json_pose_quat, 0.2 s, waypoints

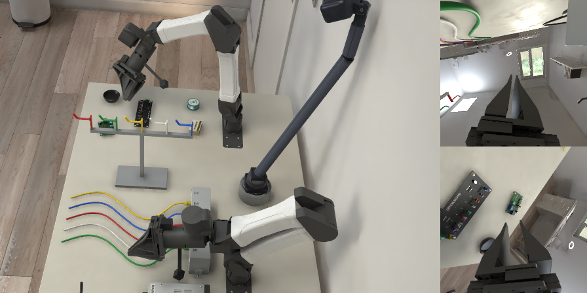R 424 -312 99, 51 44 -74, 34 69 64, 25. L 351 305 102, 99 -3 -16, 9 93 36, 8. Camera 255 1144 1360, -8 -70 -71, -100 1 10
{"right": {"position": [0.424, -0.312, 0.099], "rotation": [0.198, 0.252, 0.899, 0.298], "gripper": 0.025}, "left": {"position": [0.351, 0.305, 0.102], "rotation": [0.639, 0.155, 0.745, 0.110], "gripper": 0.008}}

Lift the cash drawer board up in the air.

{"right": {"position": [0.433, -0.307, 0.095], "rotation": [0.209, 0.192, 0.924, 0.257]}}
